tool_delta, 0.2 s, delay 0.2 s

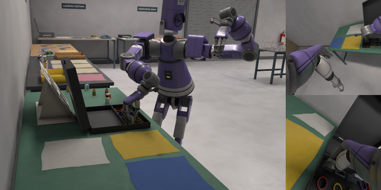R -44 501 1356, -1 100 -5, -95 -3 -30, 7, tips 15 34 125, 24 56 126, 5 57 125, -10 43 56. L 395 173 1470, 0 100 0, 41 0 91, 96, tips 15 12 123, 21 -106 124, 4 -106 125, -13 -107 122. Base. Camera 556, 1 27 96, 100 -3 0

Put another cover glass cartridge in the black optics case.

R499501501500500500493t503515495i498492497m500493497r500500500 L500500500 B500500500
